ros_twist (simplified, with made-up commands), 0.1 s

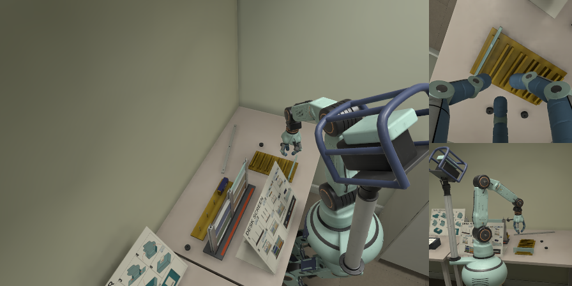R 177 -269 195, -2 1 -100, 98 -18 -2, 26, tips 0 -21 146, 18 10 146, -18 11 146. Base. Camera 213 721 1266, 24 -65 -72, -96 -27 -8

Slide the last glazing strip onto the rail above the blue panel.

twist: {linear: {x: -0.081, y: -0.078, z: -0.191}, angular: {x: 0.00, y: 0.00, z: 0.00}}
gripper: {position: 0.026}
thumb: {thumb_x: 0.000, thumb_y: 0.000, thumb_z: 0.000}
index: {index_x: 0.000, index_y: 0.000, index_z: 0.000}
middle: {middle_x: 0.000, middle_y: 0.000, middle_z: 0.000}
cmd_vel: {linear: {x: 0.000, y: 0.000}, angular: {z: 0.00}}
